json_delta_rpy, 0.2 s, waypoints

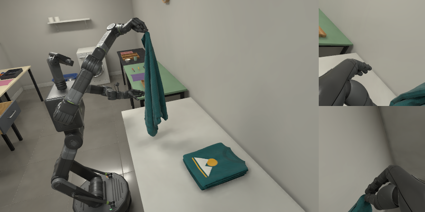R 571 -76 1650, 68 -56 -47, 37 -30 88, 0, tips 16 37 125, 21 50 126, 8 48 125, -11 42 119, -28 49 109. L 509 75 1144, 78 -56 -28, -59 -81 -1, 96, tips 15 12 123, 21 -106 124, 4 -106 125, -13 -107 122, -28 -104 102. Base. Camera 317 -1280 1817, 21 84 -50, 96 -28 -7

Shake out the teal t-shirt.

{"right": {"position": {"x": -0.3, "y": 0.4, "z": 0.6}, "rotation": {"roll": 0.0, "pitch": -0.1, "yaw": 0.0}, "thumb": {"thumb_x": 4.1, "thumb_y": 41.9, "thumb_z": -23.2}, "index": {"index_x": -3.0, "index_y": -23.3, "index_z": -11.8}, "middle": {"middle_x": -3.2, "middle_y": -11.0, "middle_z": -6.0}, "ring": {"ring_x": 0.0, "ring_y": -0.1, "ring_z": -0.1}, "little": {"little_x": 0.1, "little_y": 0.4, "little_z": 0.0}}, "left": {"position": {"x": -6.7, "y": -11.1, "z": 8.8}, "rotation": {"roll": -2.4, "pitch": -2.6, "yaw": 0.6}}, "base": {"forward": 0.0, "left": -0.1, "turn_left": 0.0}}
